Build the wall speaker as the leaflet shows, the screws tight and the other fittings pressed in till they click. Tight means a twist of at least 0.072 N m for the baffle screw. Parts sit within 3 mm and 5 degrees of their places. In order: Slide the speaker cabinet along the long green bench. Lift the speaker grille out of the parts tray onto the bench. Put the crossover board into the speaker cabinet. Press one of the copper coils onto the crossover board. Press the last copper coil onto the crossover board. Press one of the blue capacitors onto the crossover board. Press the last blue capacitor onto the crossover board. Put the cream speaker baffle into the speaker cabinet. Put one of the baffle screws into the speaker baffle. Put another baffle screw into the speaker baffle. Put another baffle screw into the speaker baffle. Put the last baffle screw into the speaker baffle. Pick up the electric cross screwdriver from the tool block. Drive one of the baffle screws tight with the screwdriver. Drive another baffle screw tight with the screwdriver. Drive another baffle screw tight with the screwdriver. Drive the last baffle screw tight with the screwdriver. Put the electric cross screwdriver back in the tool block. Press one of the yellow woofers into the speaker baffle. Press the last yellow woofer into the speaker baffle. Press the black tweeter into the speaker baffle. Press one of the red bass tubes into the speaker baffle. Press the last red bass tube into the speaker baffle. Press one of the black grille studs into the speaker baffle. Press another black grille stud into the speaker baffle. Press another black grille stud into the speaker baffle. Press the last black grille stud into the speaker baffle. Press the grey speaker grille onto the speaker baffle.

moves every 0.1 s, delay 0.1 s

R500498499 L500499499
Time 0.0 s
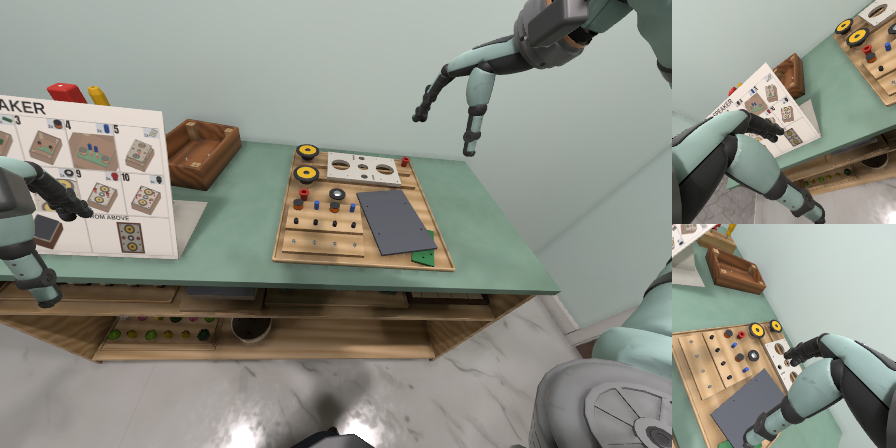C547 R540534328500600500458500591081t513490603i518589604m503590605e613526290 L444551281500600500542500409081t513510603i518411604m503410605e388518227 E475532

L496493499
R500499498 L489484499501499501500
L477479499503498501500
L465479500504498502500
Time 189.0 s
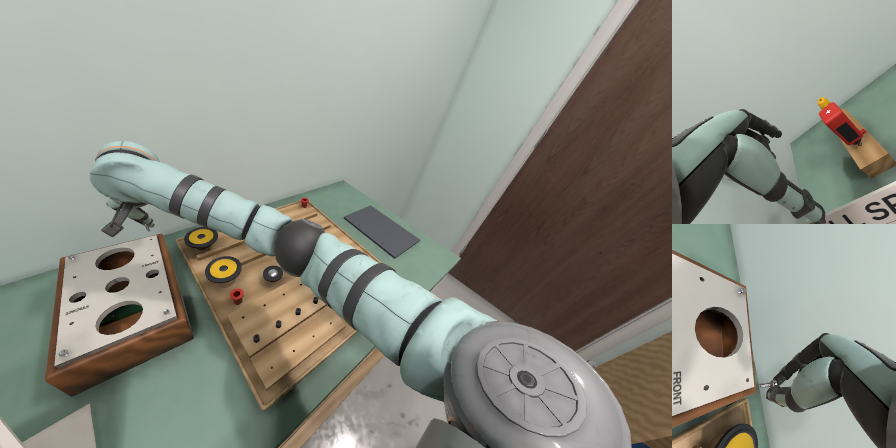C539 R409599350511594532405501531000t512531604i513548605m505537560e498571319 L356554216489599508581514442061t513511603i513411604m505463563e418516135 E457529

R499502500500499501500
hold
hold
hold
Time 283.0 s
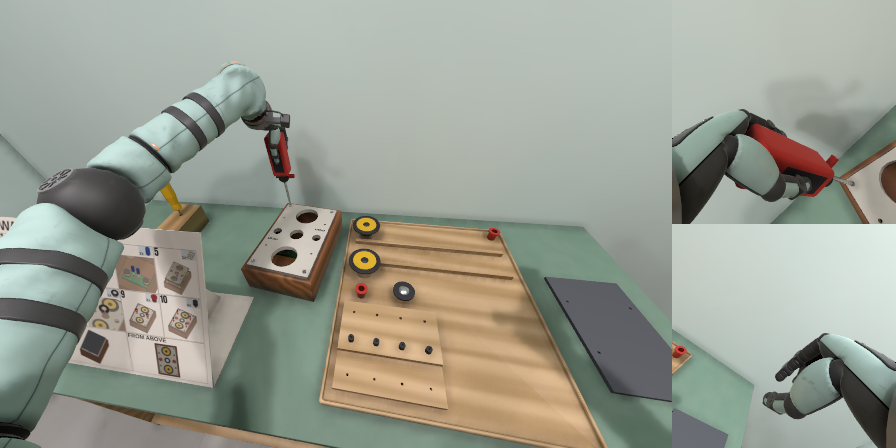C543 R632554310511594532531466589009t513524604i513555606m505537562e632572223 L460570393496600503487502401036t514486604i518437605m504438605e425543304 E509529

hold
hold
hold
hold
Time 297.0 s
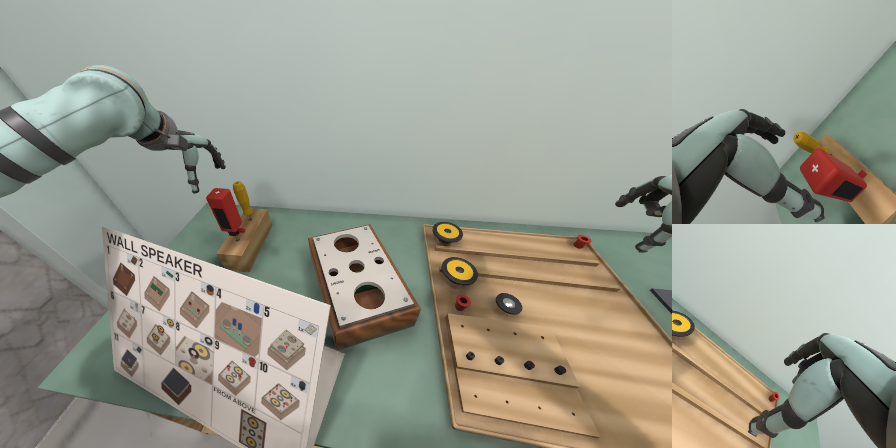C543 R610568319507597522526477594053t512496604i512585605m505537562e631570230 L427564361498600505483505402081t513508604i518414605m503413605e383539277 E509529

R463531515494496502500i501502499 L475477501513491498500
R464531515495496502500 L475480501513491498500
R464532516495496502500 L476483501513492498500
R464532516495497502500 L478487501513492498500
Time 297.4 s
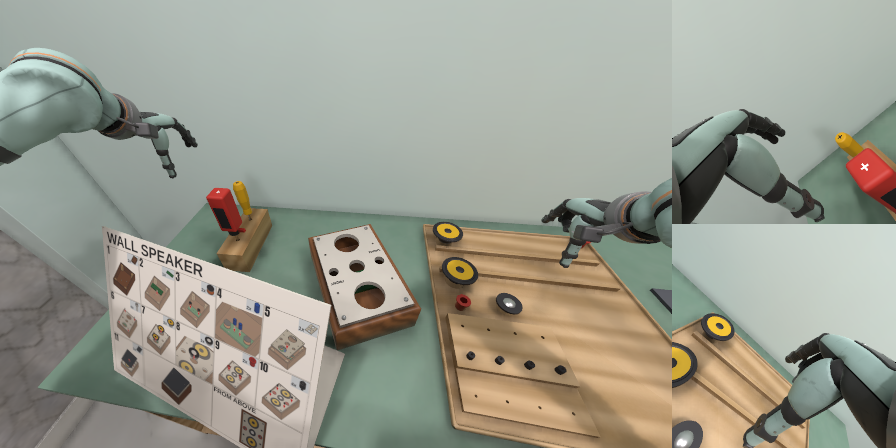C543 R594583326504599513521487597059t512490603i513586605m505537562e626576241 L416554362499597524497524403081t513508604i518414605m503413605e379536268 E509529

R465532515495497502500e478521526 L483494501510493499500
R465532515495496502500e476522524 L488500500507496499500
R467534514495497501500e476520521 L494502499504498499500
R470533512496497501500e477518516
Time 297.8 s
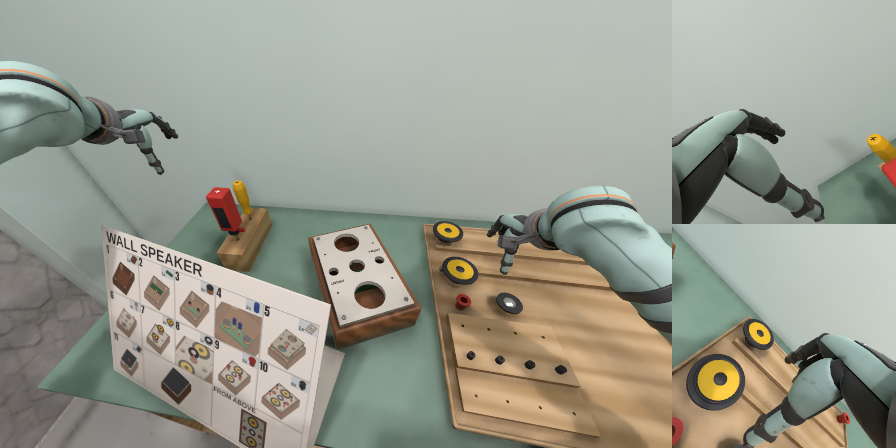C543 R578599333501600504516496599059t512490603i513585605m505537562e617584252 L409552363498593537505537407081t513508604i518414605m503413605e376534262 E509529

R479530508497498501500e482517509
R488524504498499501500
R495513501
hold
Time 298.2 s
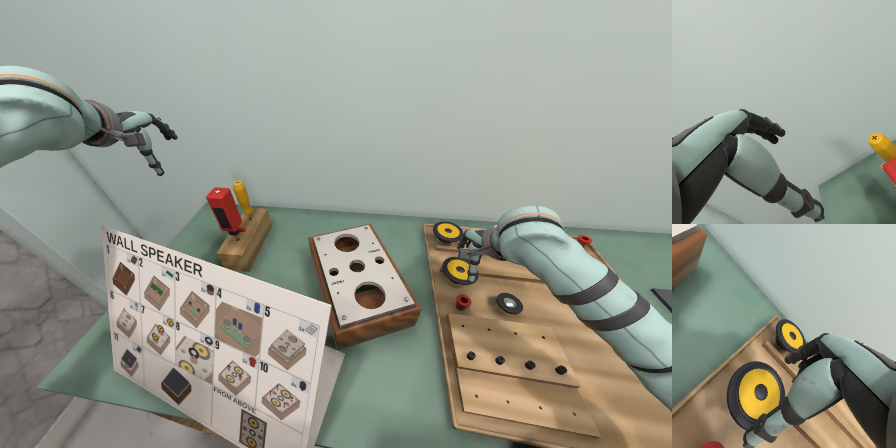C543 R569611336500600499514501599059t512490603i513585605m505537562e609591256 L409553363498593538506538408081t513508604i518414605m503413605e375534261 E509529

hold
hold
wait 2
R502499499 L501498499
hold
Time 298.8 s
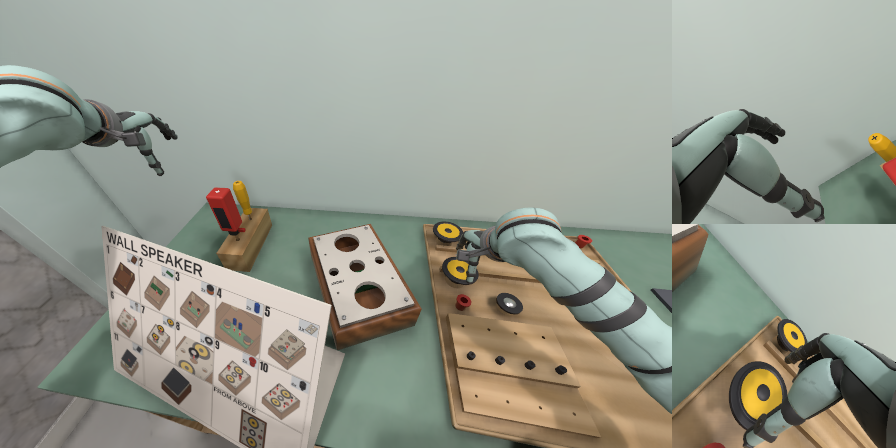C543 R570612336500600500514500599059t512490603i513585605m505537562e609592256 L409553363498593538506538408081t513508604i518414605m503413605e375534261 E509529

R501498499 L501498499
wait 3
Rm500500504
Ri502504499m499503519
Ri504504499m498521536
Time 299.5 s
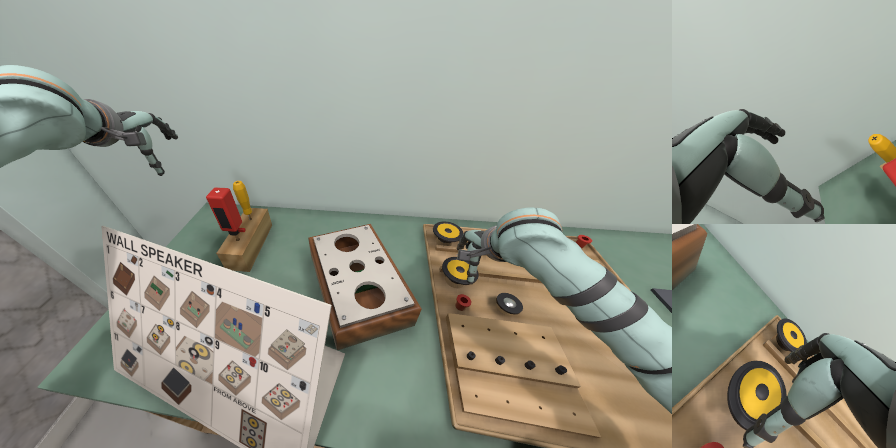C543 R570612336500600500514500599059t512490603i513585605m505537563e609591256 L410553363498593538506538408081t513508604i518414605m503413605e375534261 E509529

Ri504503499m498541536
Rm499548522
Rm500531506
Rm500516500
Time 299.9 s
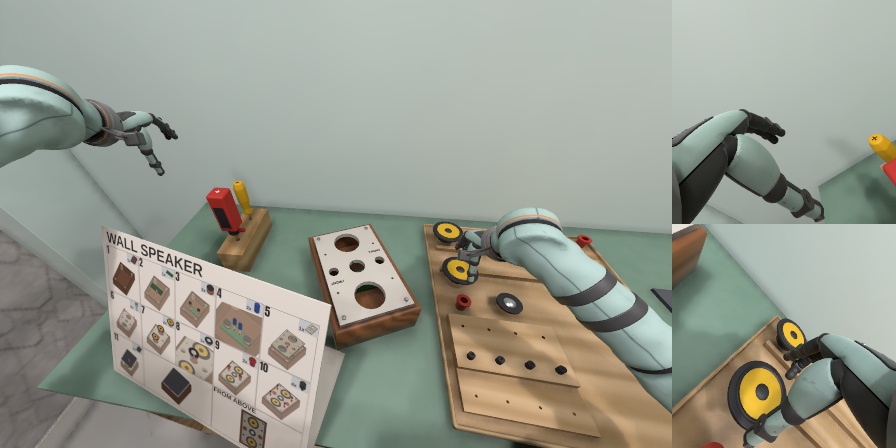C543 R570612336500600500514500599078t512490603i517586605m503573605e609591256 L410553363498593538506538408081t513508604i518414605m503413605e375534261 E509529

hold
hold
R499507499
R499515499501500500500
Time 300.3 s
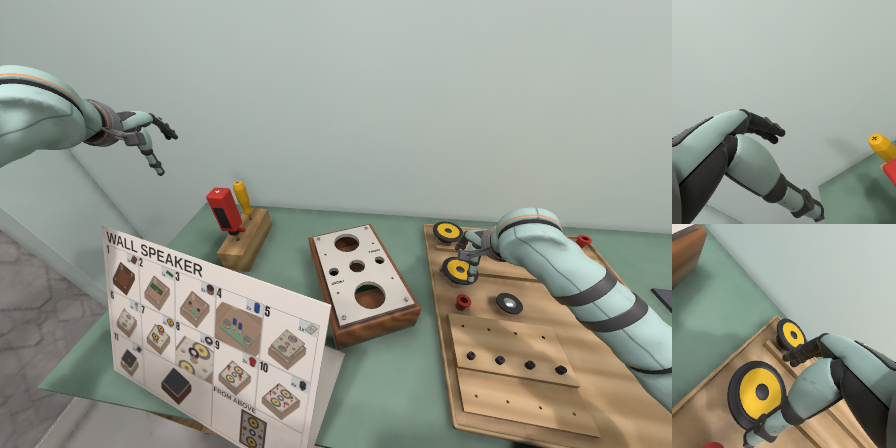C543 R570612336500600500514500599081t512490603i517585605m503589605e609591256 L410553363498593538506538408081t513508604i518414605m503413605e375534261 E509529

R500515499
R500513498
R500507498
hold
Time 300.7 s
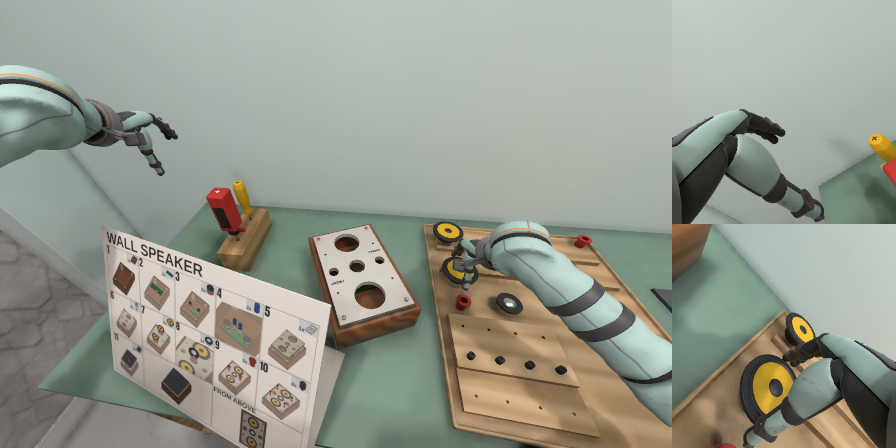C543 R569618336500600501514500599081t512490603i517585605m503589605e608595254 L410553363498593538506538408081t513508604i518414605m503413605e375534261 E509529

Ri500504499
hold
Rt500507501i500499500m500497500
Rt500509501i500495500m500495500
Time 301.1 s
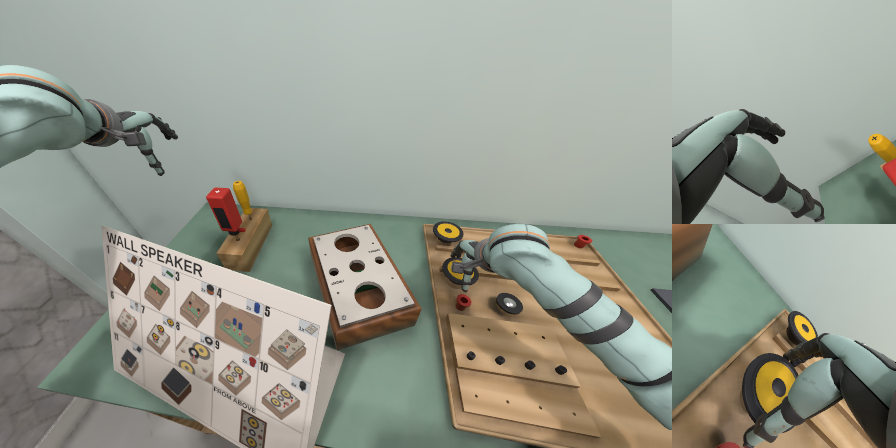C543 R569619336500600501514499599081t512490603i517587605m503589605e608595254 L410553363498593538506538408081t513508604i518414605m503413605e375534261 E509529

Rt500508501i500496500m500495500
Rt500501500i500503499m500495500
Rt500501501m500495500
Rm500495500
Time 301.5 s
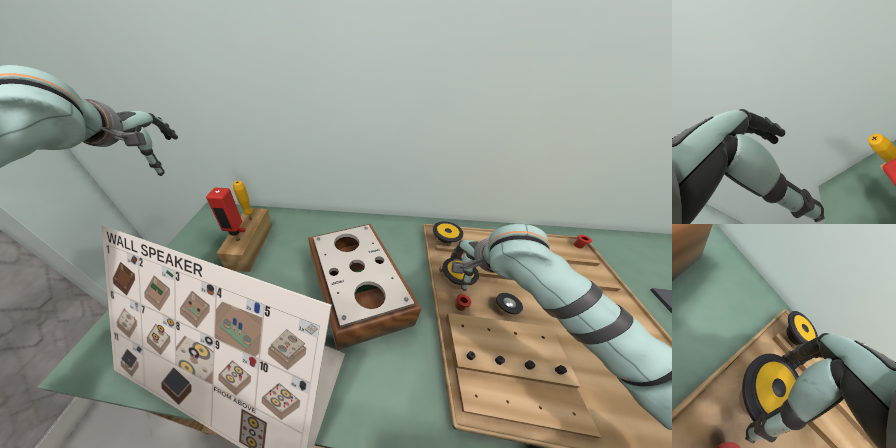C543 R569619336500600501514499599078t513494604i517584606m503583605e608595254 L410553363498593538506538408081t513508604i518414605m503413605e375534261 E509529

Rm500495500
Rt500510502i500498501m500499500
Rt500518502i500493501m500496500
Rt500524502i500489502m500493500
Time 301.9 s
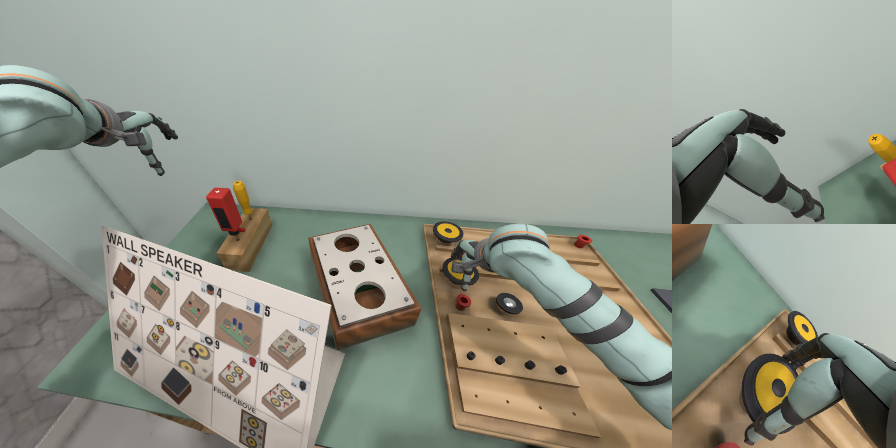C543 R569619336500600501514499599077t513493604i517585606m503581605e608595254 L410553363498593538506538408081t513508604i518414605m503413605e375534261 E509529

Rt500521501m501491500
Ri500489502m501489500
hold
Ri499489502
hold
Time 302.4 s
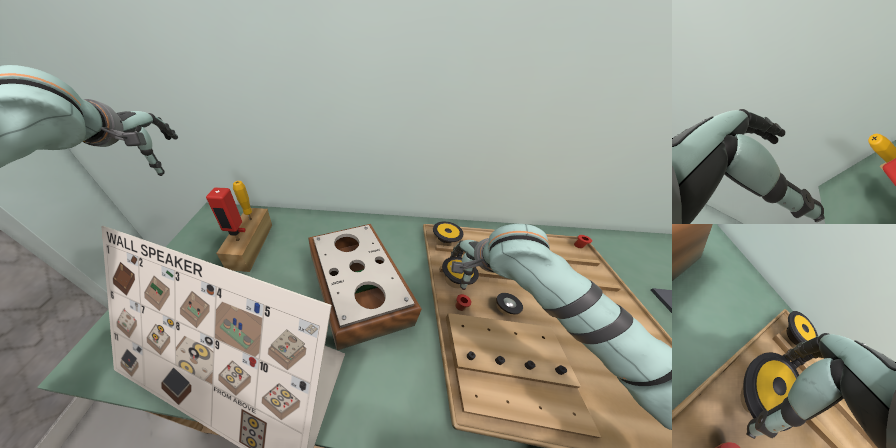C543 R569619336500600501514499599074t513497605i518583606m503582605e608595254 L410553363498593538506538408081t513508604i518414605m503413605e375534261 E509529

R501497500
R500487499
R498475499500499500500
R491464499500496500500
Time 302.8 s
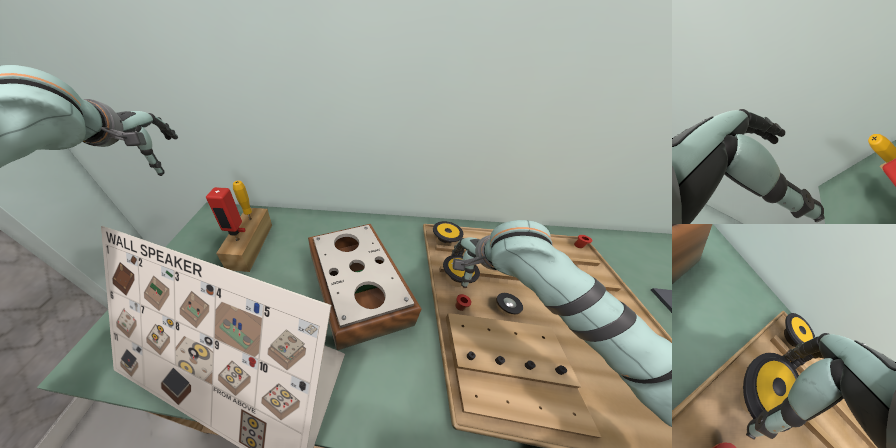C543 R569616336500600500514500599074t513496605i518583606m503582605e608594254 L410553363498593538506538408081t513508604i518414605m503413605e375534261 E509529

R482457498500492500500
R473458498500488500500
R467463498500485500500
R464470498500483500500
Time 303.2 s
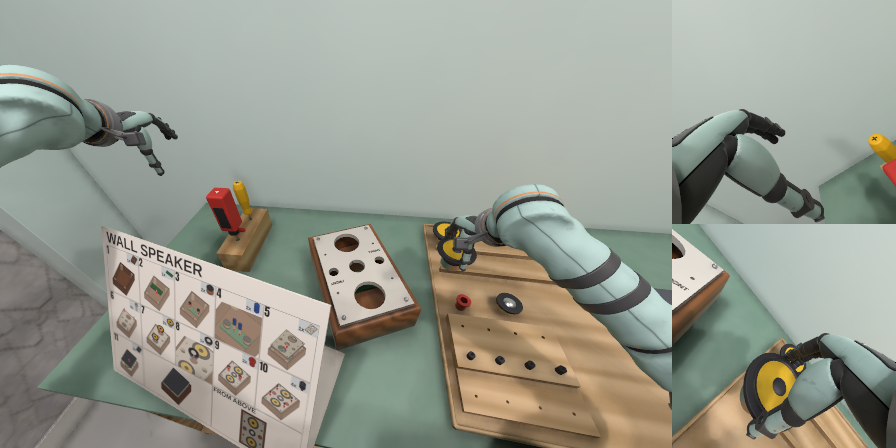C543 R560599336500600500499500600074t513496605i518583606m503582605e607587261 L410553363498593538506538408081t513508604i518414605m503413605e375534261 E509529

R463477497500483500500
R462483497500483500500
R463487498500482501500
R463491498500482501500e477502514
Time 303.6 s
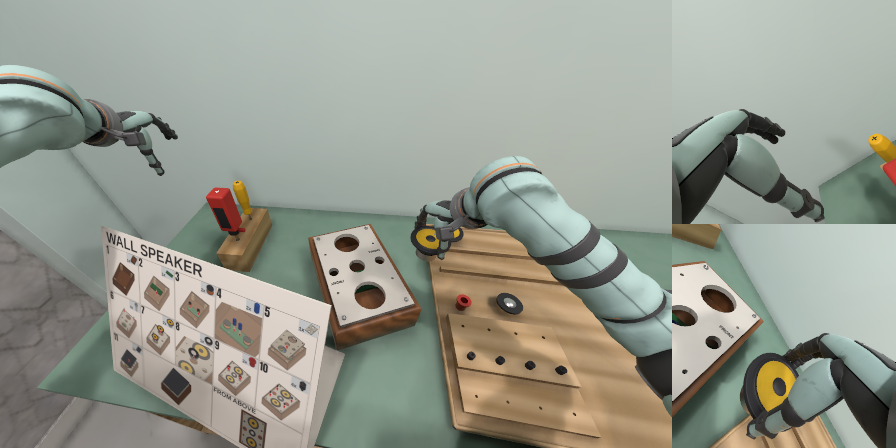C543 R543591335501600500473500596074t513496605i518583606m503582605e601581270 L410553363498593538506538408081t513508604i518414605m503413605e375534261 E509529

R463494497500483500500
R463498497500483500500
R466503498500484501500
R475509498501488501500
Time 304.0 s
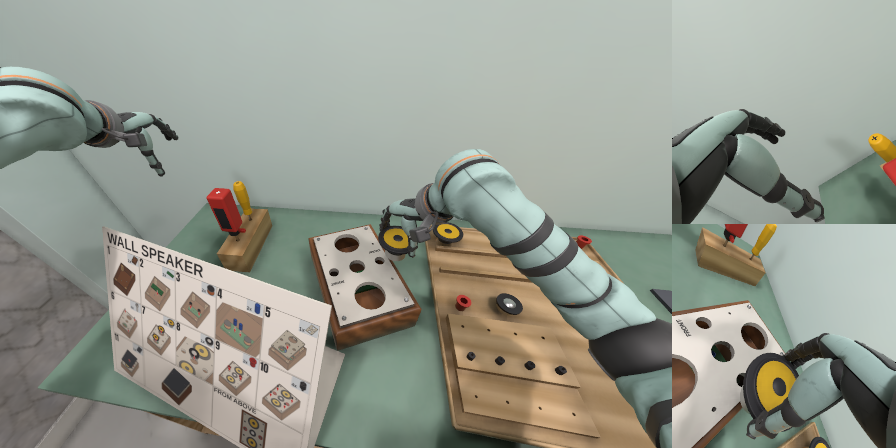C543 R526590334501600500448500585074t513496605i518583606m503582605e591582276 L410553363498593538506538408081t513508604i518414605m503413605e376534261 E509529

R485513498501493501500
R493509498500497500500
R499501498500499500500
L501498498
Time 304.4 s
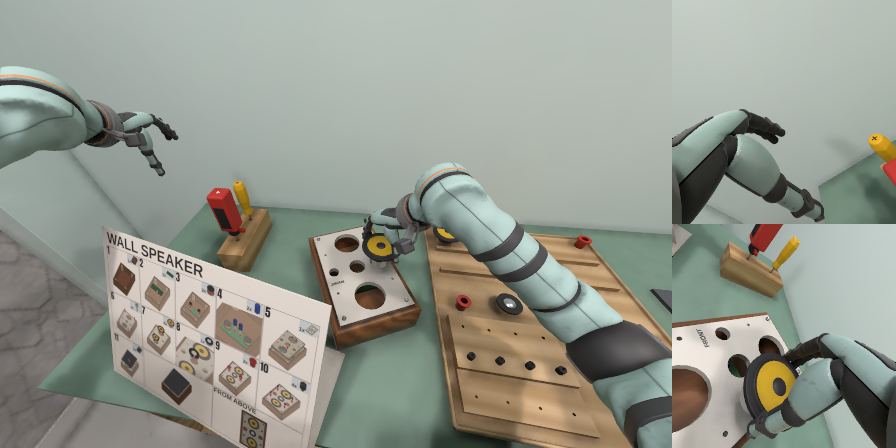C543 R520595334500600500440500580074t513496605i518583606m503582605e586585277 L410553363498593538506538408081t513508604i518414605m503413605e376534261 E509529

hold
R500497498
R499492494500502500500
R497487488500504500500
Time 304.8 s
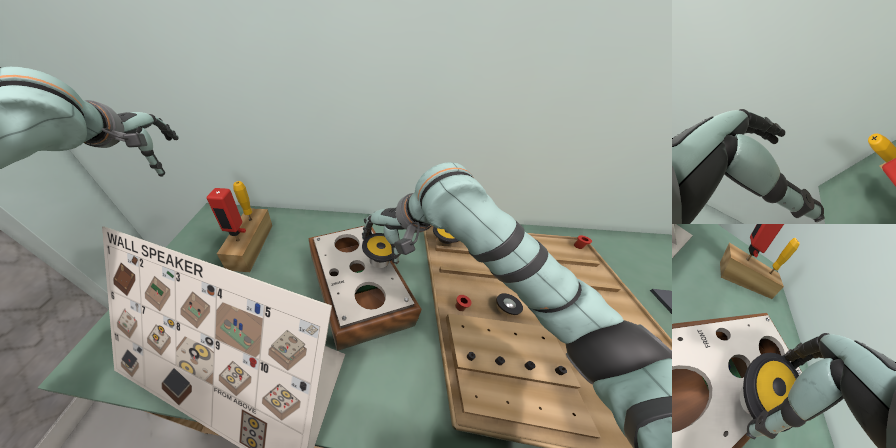C543 R520594334500600500440500580074t513496605i518583606m503582605e586585277 L410553363498593538506538408081t513508604i518414605m503413605e375534261 E509529

R494488479500508500500
R491492471500511500500e501498501
R490497468500512500500e499500501
R490501469500512500500
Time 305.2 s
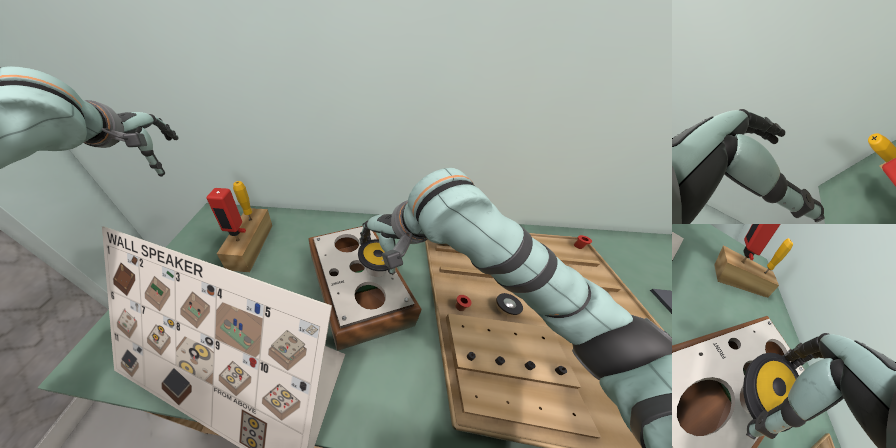C543 R516591324500600500452500587074t513496605i518583606m503582605e587583277 L410553363498593538506538408081t513508604i518414605m503413605e375534261 E509529

R492506476500509500500
R496508485500505500500
R499505492499503501500
hold
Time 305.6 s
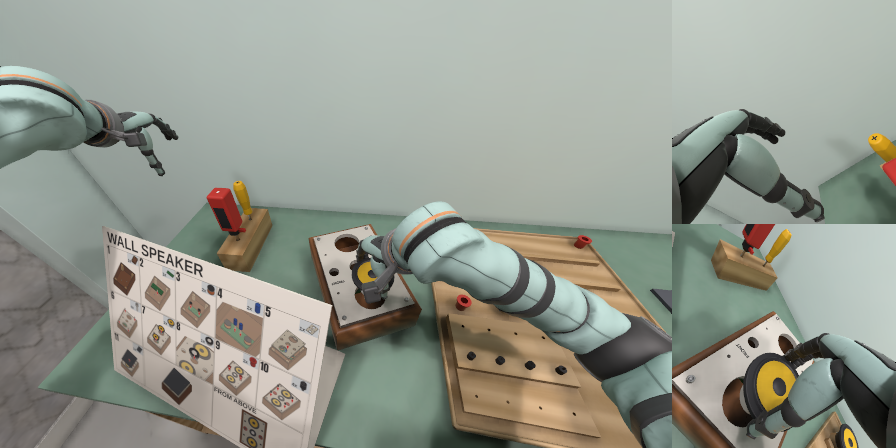C543 R513594315500600501462499593074t513496605i518583606m503582605e587583277 L410553363498593538506538408081t513508604i518414605m503413605e376534261 E509529

hold
hold
R500505499500499499500
R500512500
R501511500501500500500
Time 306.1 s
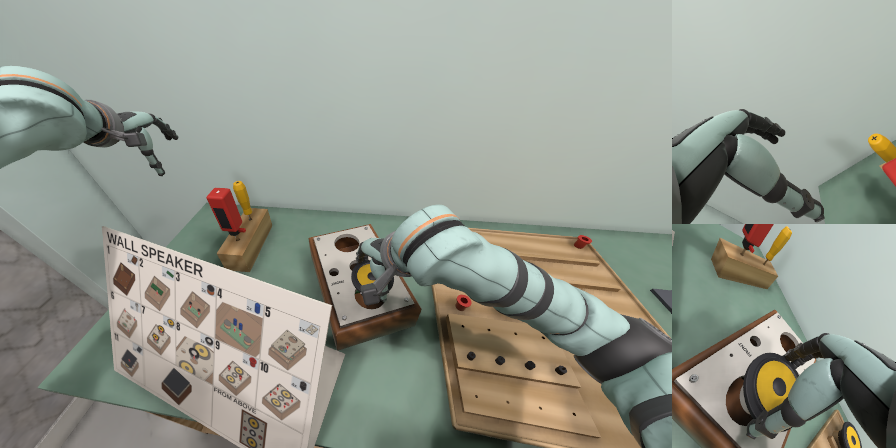C543 R513596315500600500462500593074t513496605i518583606m503582605e587584277 L410553363498593538506538408081t513508604i518414605m503413605e376534261 E509529

R501507499
R501506498
R501507499
R500510499
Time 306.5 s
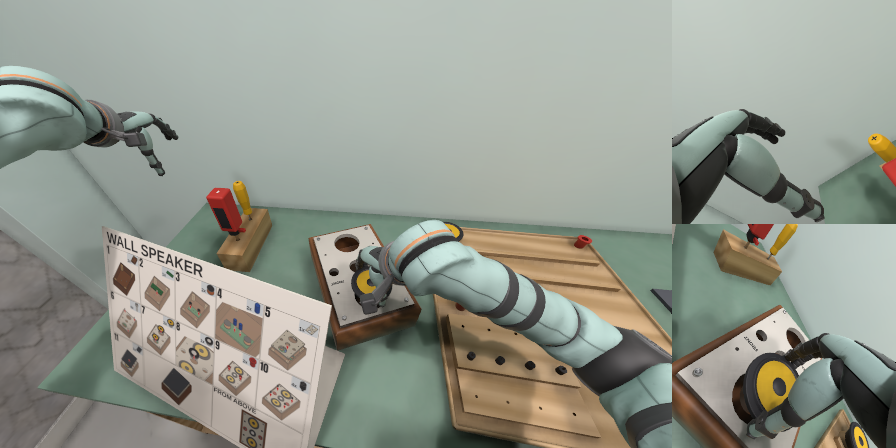C543 R513601315500600501463500593074t513496605i518583606m503582605e587588275 L410553363498593538506538408081t513508604i518414605m503413605e376534261 E509529

R500511499
R501511498
R501510498
R501505499
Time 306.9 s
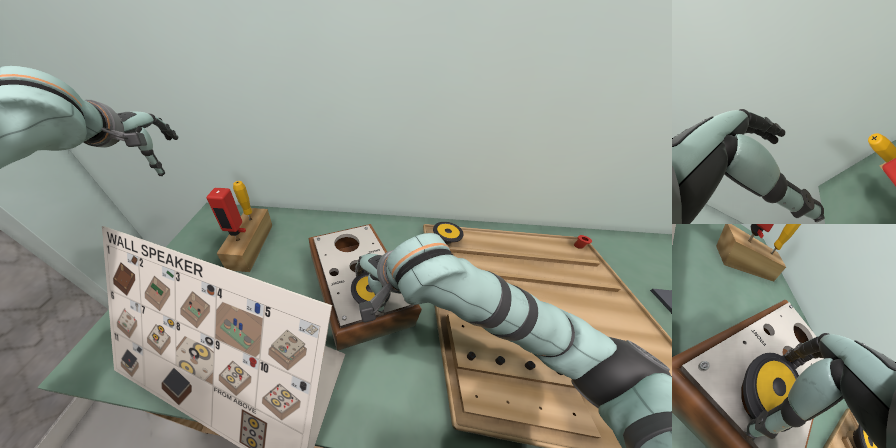C543 R513607315500600500463500593074t513496605i518583606m503582605e588592272 L410553363498593538506538408081t513508604i518414605m503413605e376534261 E509529

hold
R500498498
hold
R501498499t500514501i499492501m500492500
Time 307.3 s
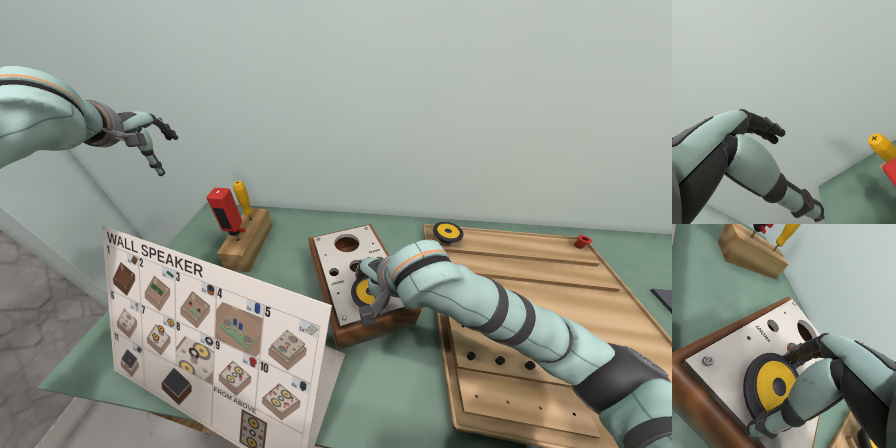C543 R513609315500600501462500593074t513496605i518583606m503582605e588593271 L410553363498593538506538408081t513508604i518414605m503413605e376534261 E509529

R501498499t500505501i500497501m500497500
Rt500499500i500501500m500501500
Ri500501500m500502500
Rt500499500i500501499m500502500
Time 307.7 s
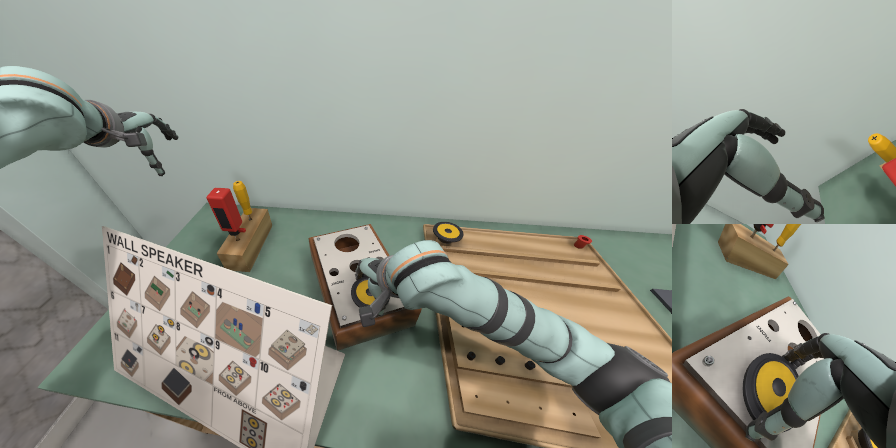C543 R513609315500600501463500593076t513494604i518584606m503582605e588593271 L410553363498593538506538408081t513508604i518414605m503413605e376534261 E509529

Rt500498500i500502499m500502500
Rt500496499i500503499m500506500
Rt500496499i500505498
Ri500506498
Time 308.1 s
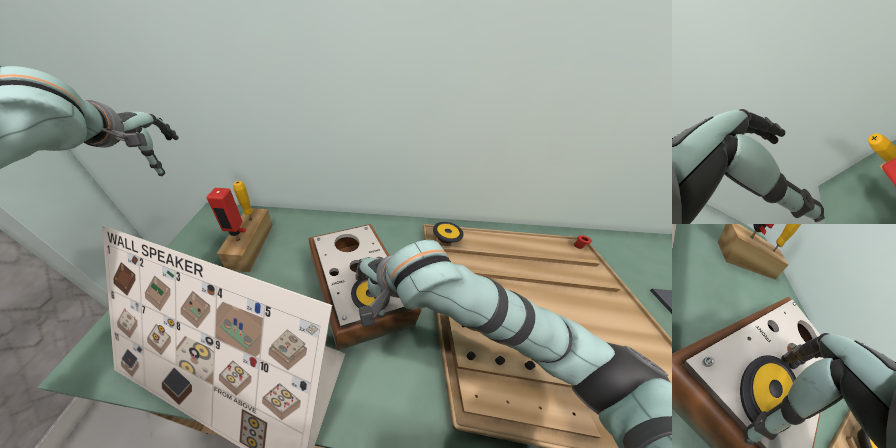C543 R513609315500600501462500593080t513492604i518584606m503586605e588593272 L410553363498593538506538408081t513508604i518414605m503413605e376534261 E509529

hold
Ri500504499
hold
R501498499
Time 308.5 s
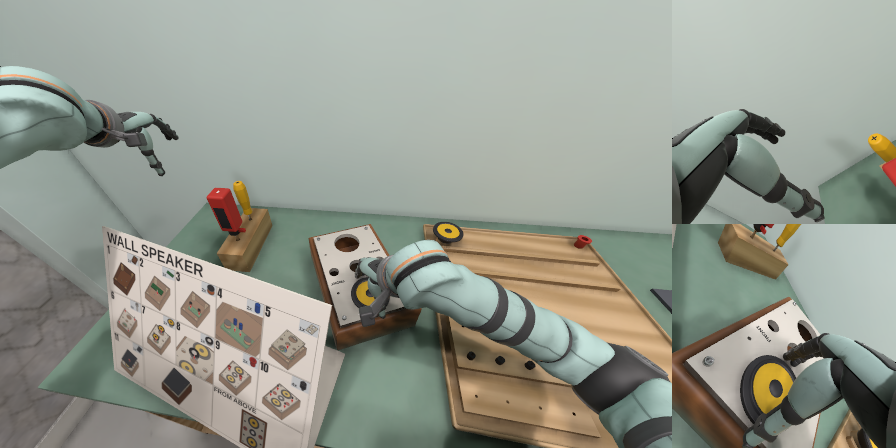C543 R513609315500600501462500593081t513489603i518588605m503590605e588593272 L410553363498593538506538408081t513508604i518414605m503413605e376534261 E509529

R501493499
R501489499
R500492499
hold
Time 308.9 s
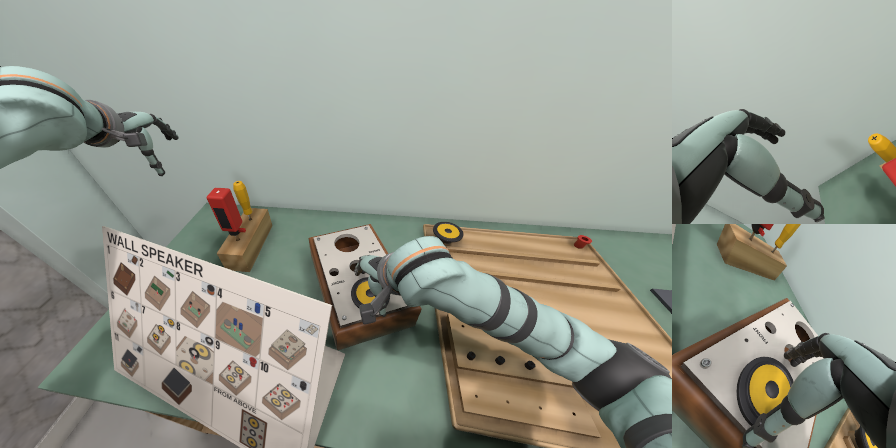C543 R513607315500600501463500593081t513489603i518589604m503590605e588592272 L410553363498593538506538408081t513508604i518414605m503413605e376534261 E509529

R501498499
hold
Rt500503501i500495501m500497500
Rt500508501i500489501m500491500
Rt500511501i500487501m500488500
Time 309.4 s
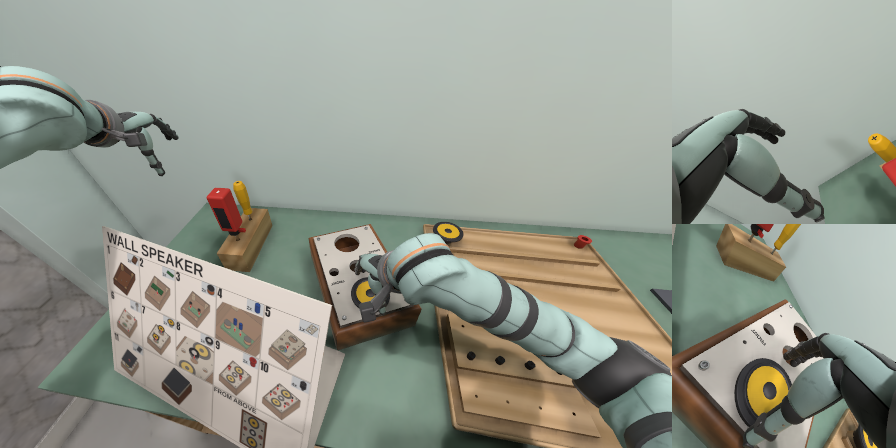C543 R513606315500600501462500593081t513491604i518586605m503588605e588591273 L410553363498593538506538408081t513508604i518414605m503413605e376534261 E509529

Rt500511500i500495500m500489500
Rt500505500i500496500m500495500
Rt500501500i500500499m500499500
Rt500513500i500490500m500495500
Rt500502500i500499500m500498500
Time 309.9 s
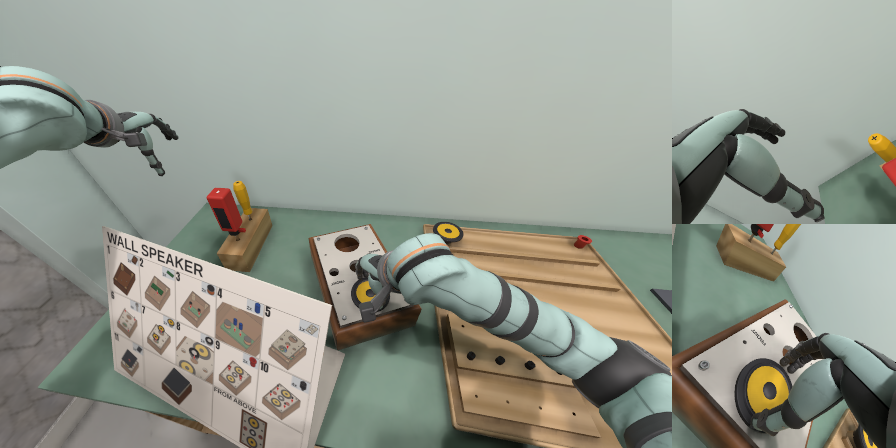C543 R513606315500600501462500593062t513502604i518576605m503576605e588591273 L410553363498593538506538408081t513508604i518414605m503413605e376534261 E509529

Rt500513499i500492500m500495499
R501502499t500496500i500503500m500501500
R501505499e498507497
R500505498i500505500e497508496
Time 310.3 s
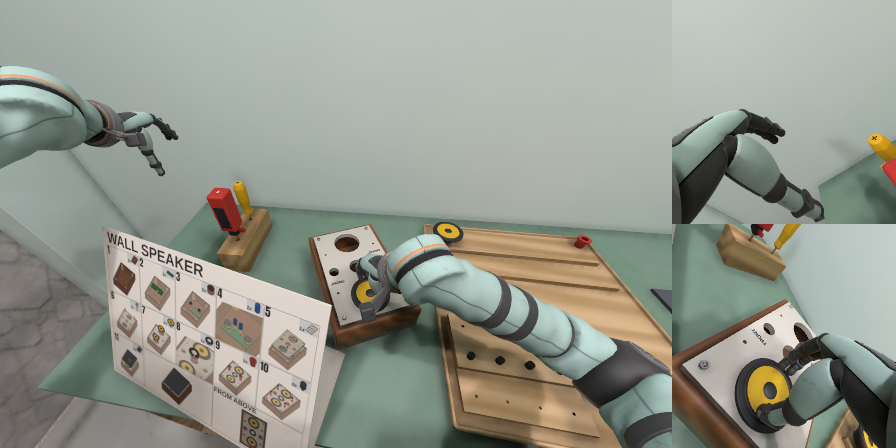C543 R513607316500600501463500593048t513511604i518570605m503572605e588592272 L410553363498593538506538408081t513508604i518414605m503413605e376534261 E509529

R500507498t500493500
R501510498t501492500
R502513499t501491500
R502516499t502489500
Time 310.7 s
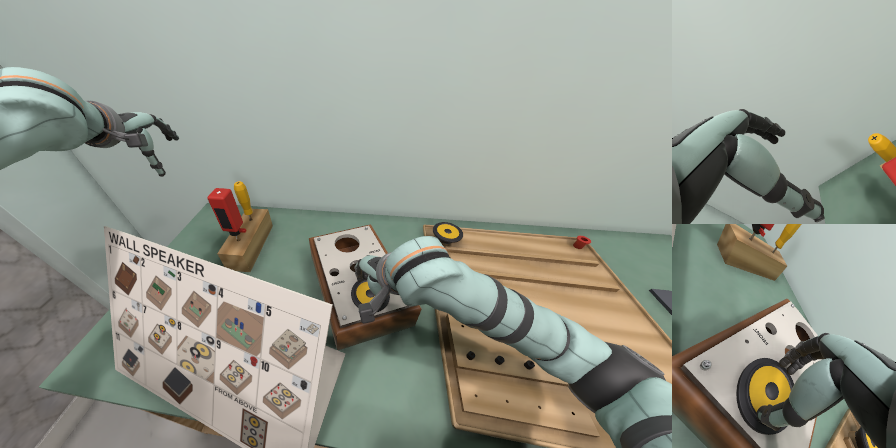C542 R513608316500600500462500593052t511510604i518574605m503574605e587593273 L410553364498593538506538408081t513508604i518414605m503413605e376535262 E509529

R503518499t503488500
R503518498t503488500
R502500501500500500500t504489500i500498500m500498500 L502499501
Rm500498501 L502499501
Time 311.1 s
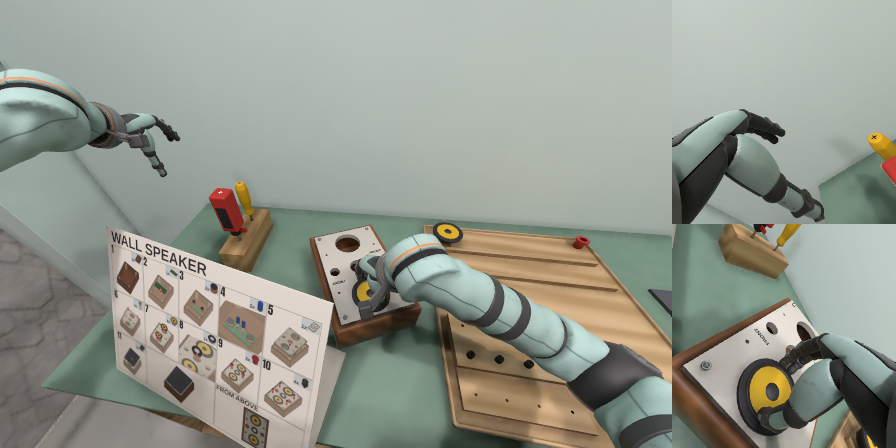C542 R513608317501600499463501593053t511509604i518574605m503574605e587593274 L410554364498593538506538408081t513508604i518414605m503413605e376535263 E509529

Rt501499500m500497501
Rt499506500i500499500m500499501
hold
Rt499502500
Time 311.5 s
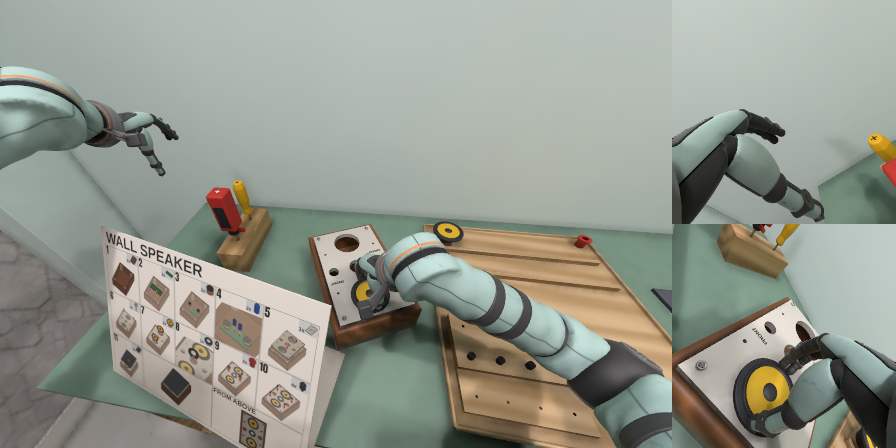C543 R513607316501600499462501593059t514502604i518573605m504574605e586592272 L410553363498593538506538408081t513508604i518414605m503413605e376534261 E509529

R500491500t499506500i500495500m500495500
R500480502t499506500
R497476516t500506500i500495500m500495500
R493480533t500505500i500495500m500495500
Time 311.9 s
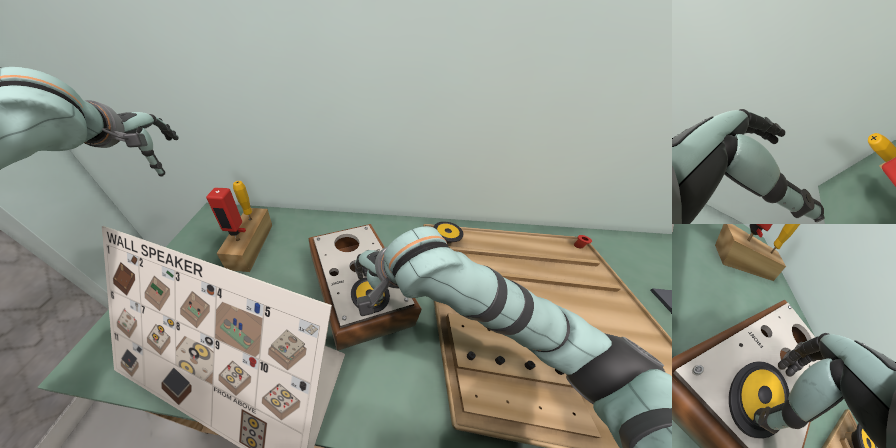C543 R513604317501600499463501593049t513508604i518569605m503570605e586590274 L410553363498593538506538408081t513508604i518414605m503413605e376534261 E509529

R490487544500500501500t500505500i500495500m500495500
R489494549t500504500i500495500m500495500
R489499549t500504500i500495500m500495500
R490502548t500504500i500495500m500495500
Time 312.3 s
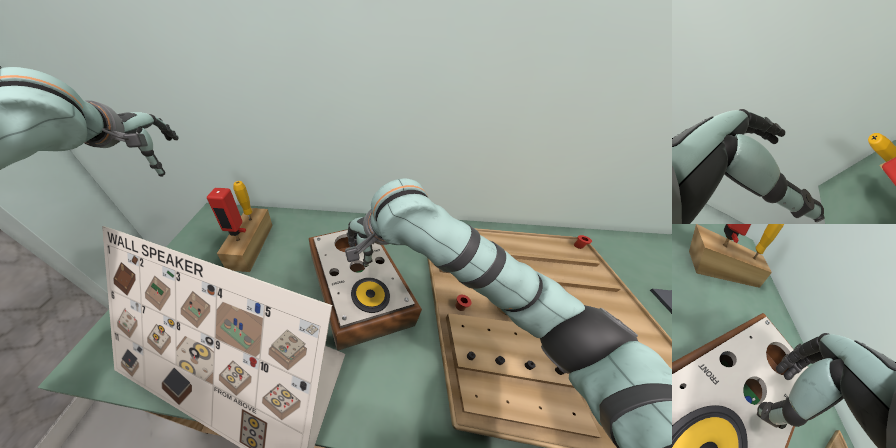C543 R508598335501600498463502593038t513513604i518563605m503564605e577583281 L410553363498593538506538408081t513508604i518414605m503413605e376534261 E509529

R492507538502501501500t500504500i500495500m500495500
R495513525t500504500i500495500m500495500
R498511513t500504500i500495500m500495500
R500504504t500504500i500495500m500495500
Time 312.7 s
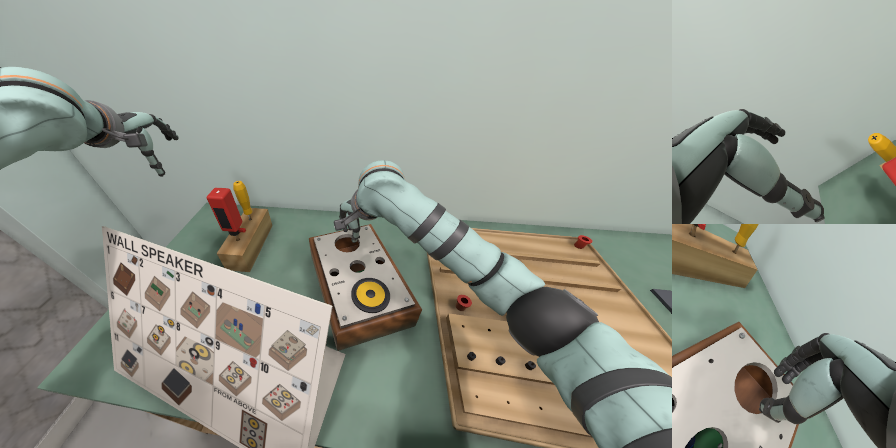C543 R504602352500600498463502593027t513518604i518557605m504558605e567579284 L410553363498593538506538408081t513508604i518414605m503413605e376534261 E509529

Rt500504500i500495500m500495500
Rt500504500i500494500m500495500
Rt500504500i500494500m500495500
R500502499t500504500i500494500m500495500
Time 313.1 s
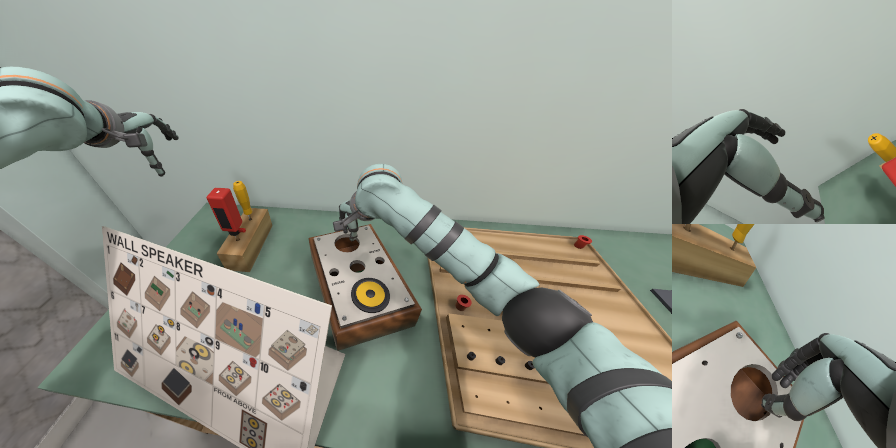C543 R504603354500600499463500593017t513522604i518551606m504552605e566580284 L410553363498593538506538408081t513508604i518414605m503413605e376534261 E509529

R500508499t500504500i500494500m500495500
R501513499501499500500t500504500i500495500m500495500
R501516499t500504500i500496499m500494500
R502514500t500504500
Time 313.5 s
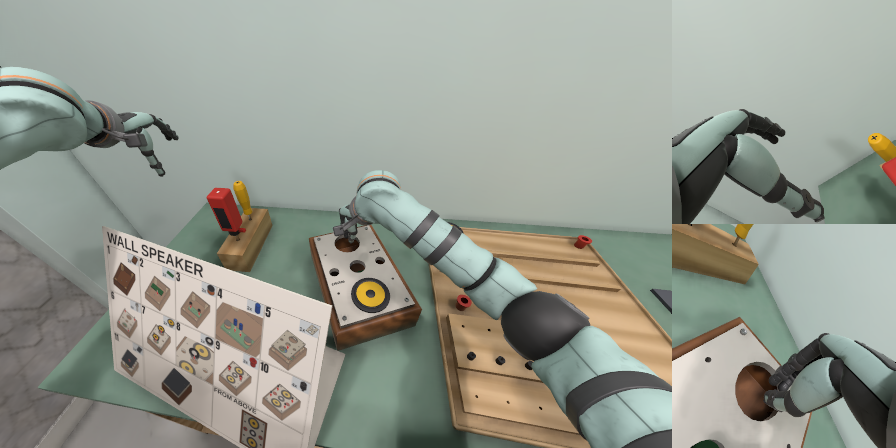C543 R504607354500600500463500593006t513527604i518544606m504546606e566582284 L410553363498593538506538408081t513508604i518414605m503413605e376534261 E509529

R504509501t500505500
R505503502t500505500
R506500503t500505500
R508499504t500506500
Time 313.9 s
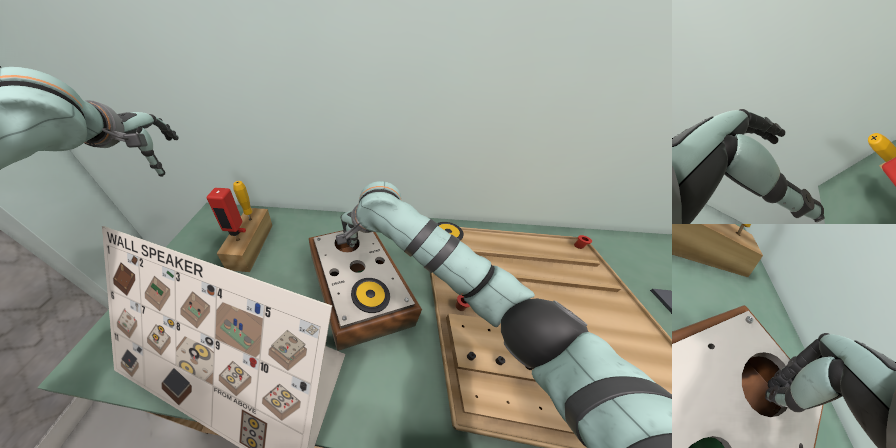C543 R505612355500600500462500593000t513530605i517539605m504541605e567584283 L410553363498593538506538408081t513508604i518414605m503413605e376534261 E509529

R511499506t500506498i500499500m500501500
R515500509t500505498i500499500
R519502512i500499500m500504502
R522502514t500506498i500498499m499504502
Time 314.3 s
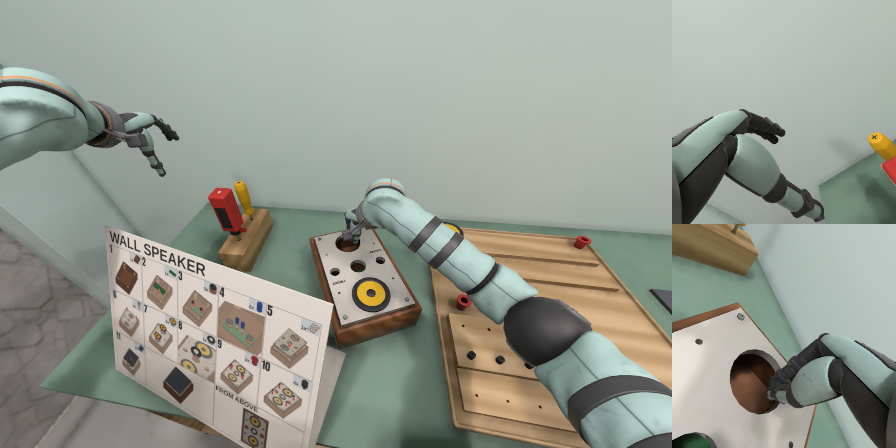C542 R508611358500600501462499592000t513532605i518541605m504536602e568583284 L410553364498593538506538408081t513508604i518414605m503413605e376535262 E509529

R523502515
R524502515
R524502515
R523502515
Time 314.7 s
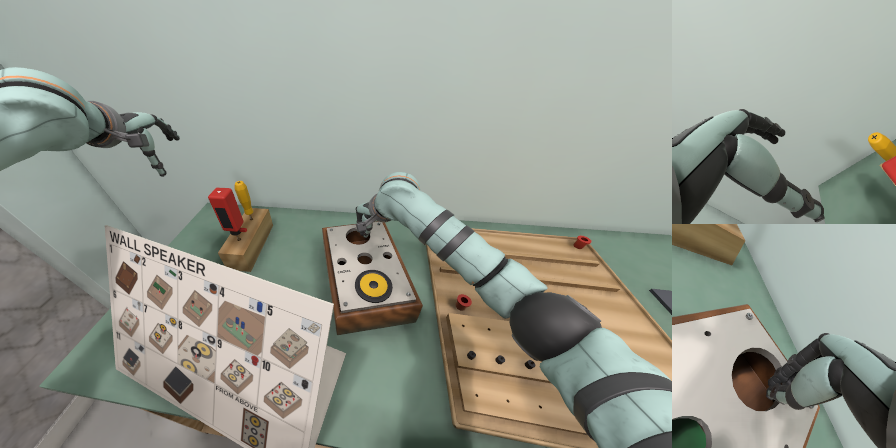C542 R516612363499600500462499593000t513532605i518541605m504535601e570581284 L410553364498593538506538408081t513508604i518414605m503413605e376535262 E509529

R523501514
R524501514
R524501514
R523501514
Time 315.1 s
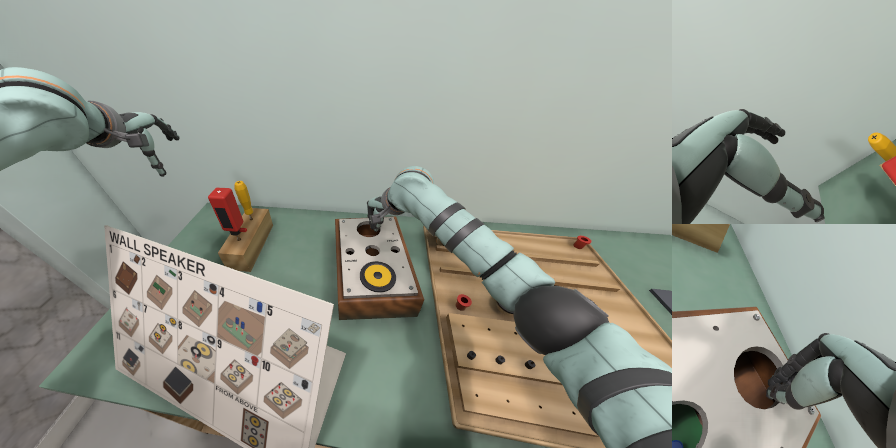C543 R523612369499600500462499593000t513533605i518541605m504534601e570578285 L410553364498593538506538408081t513508604i518414605m503413605e376535262 E509529

R523501514
R521501512
R518502510
R514502506
